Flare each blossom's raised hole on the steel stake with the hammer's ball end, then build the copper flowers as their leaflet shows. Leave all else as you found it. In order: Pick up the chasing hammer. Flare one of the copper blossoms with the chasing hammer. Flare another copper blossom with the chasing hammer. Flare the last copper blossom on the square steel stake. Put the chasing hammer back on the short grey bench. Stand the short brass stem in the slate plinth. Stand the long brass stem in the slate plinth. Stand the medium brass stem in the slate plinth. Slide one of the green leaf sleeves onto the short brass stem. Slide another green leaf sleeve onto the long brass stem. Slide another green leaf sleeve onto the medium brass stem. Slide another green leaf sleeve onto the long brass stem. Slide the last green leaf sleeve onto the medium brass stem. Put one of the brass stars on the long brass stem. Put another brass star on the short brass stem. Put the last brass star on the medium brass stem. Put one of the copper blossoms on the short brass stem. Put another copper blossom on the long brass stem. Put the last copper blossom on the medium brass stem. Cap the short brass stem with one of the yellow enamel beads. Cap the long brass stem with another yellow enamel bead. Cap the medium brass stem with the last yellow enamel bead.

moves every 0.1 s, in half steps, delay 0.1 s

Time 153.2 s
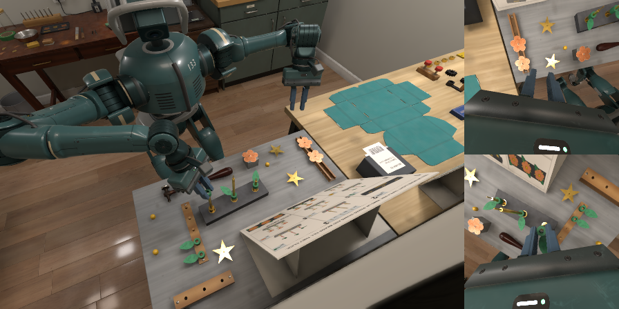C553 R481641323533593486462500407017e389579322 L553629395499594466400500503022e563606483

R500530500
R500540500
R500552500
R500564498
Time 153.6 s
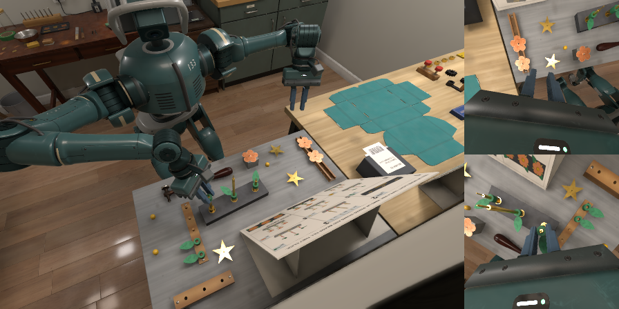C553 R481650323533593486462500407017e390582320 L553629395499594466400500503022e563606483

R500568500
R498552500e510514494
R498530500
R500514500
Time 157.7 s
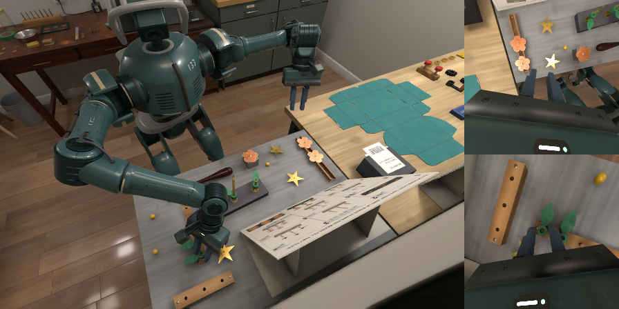C553 R475671290476590464418501557023e419593320 L553628395499594466400500503022e563606483

hold
R500498498
R500494498
R500484498
R502466502500498500500
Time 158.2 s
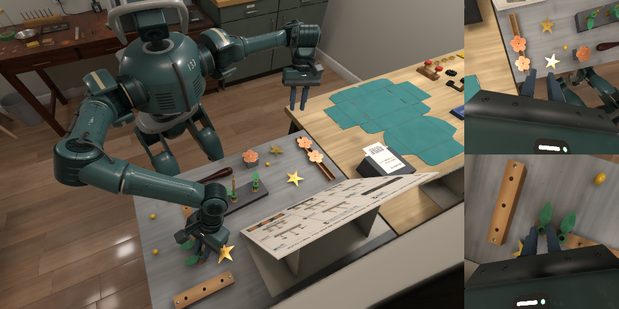C553 R474670290475590464418500557018e418593319 L553629395499594466400500503022e563606483

R506448508502492500500
R515436525512464501500
R524430541522434501500
R528434547524420501500
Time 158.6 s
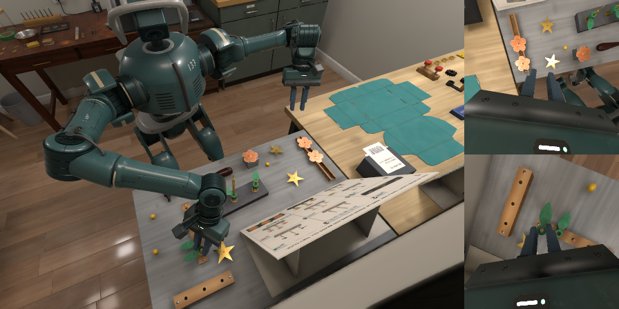C553 R476660292480591465411498546018e415588320 L553629395499594466400500503022e563606483

R528442549522416499500
R530448549518414495500
R530448551512412493500
R532448552506412492500e474492501
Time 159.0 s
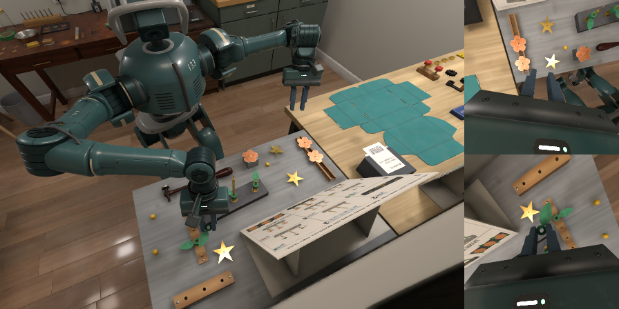C553 R483647303501597474401497484018e407584320 L553629395499594466400500503022e563606483

R532448554502412490500e478492501
R531450556499412488500e478500499
R531452556495412484500e482504497
R531454556491414482500
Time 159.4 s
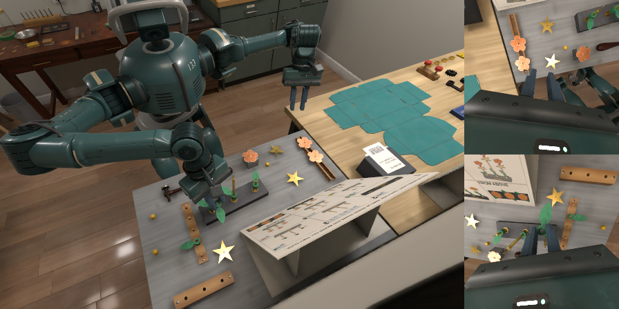C553 R490634316525596486439504421018e401583320 L553629395499594466400500503022e563607483

R533454558489418481500
R533464560487434483500
R531476560489452485500
R520498539494474492500
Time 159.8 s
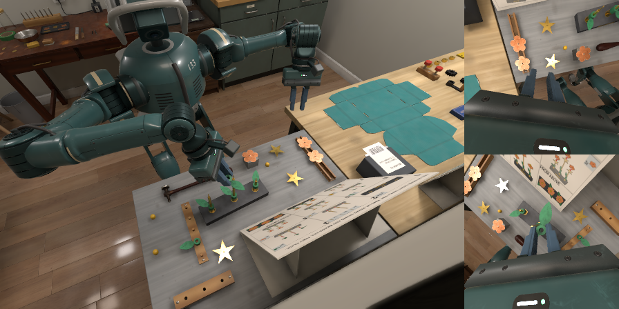C553 R498625329542591497491501400018e401584319 L553629395499594466400500503022e563606483

R507514514
R500516500
R500508498
R500504500
